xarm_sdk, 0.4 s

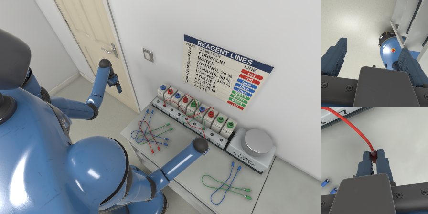R 511 -302 98, 36 8 -93, -13 -98 -14, 12. L 500 427 162, 0 0 -100, 0 -100 0, 94. Base. Camera 109 -391 1065, 41 39 -82, 62 -78 -6
right.set_servo_cartesian([510.8, -302.4, 97.6, -171.4, -20.2, -10.8])
right.set_gripper_position(111)
left.set_servo_cartesian([500.2, 427.2, 161.7, 180.0, 0.0, 0.0])
left.set_gripper_position(850)
base.move(0.0, 0.0, 0.0)

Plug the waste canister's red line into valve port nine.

right.set_servo_cartesian([565.1, -367.2, 110.6, -176.3, -53.7, -3.4])
right.set_gripper_position(3)
left.set_servo_cartesian([500.0, 427.4, 161.6, 180.0, 0.0, 0.0])
base.move(-0.1, 0.0, 0.0)
